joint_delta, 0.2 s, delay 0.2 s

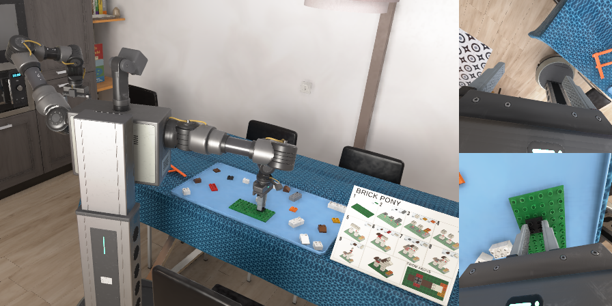R joints 89 105 -107 124 -75 -10 41, 212 -574 41, 0 -1 -100, -92 40 0, 25. L joints -31 135 40 115 -72 33 147, 445 389 311, 0 0 -100, 0 -100 0, 110. Torso joints 674. Base. Camera -1428 -602 1025, 91 10 -41, 14 -99 7

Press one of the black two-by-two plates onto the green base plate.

R456516529504518507491489 L500501500499500501500500 B500500500
